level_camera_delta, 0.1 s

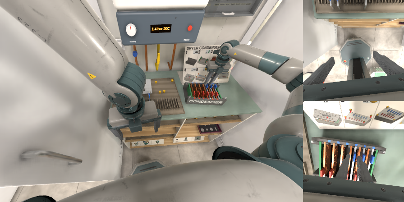R 422 527 565, 0 100 0, 100 0 -6, 24. L -51 401 145, 0 100 0, 97 0 22, 128. Camera 633, 0 80 60, 100 0 0

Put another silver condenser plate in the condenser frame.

R446476488500498500500 L500500500500500500500
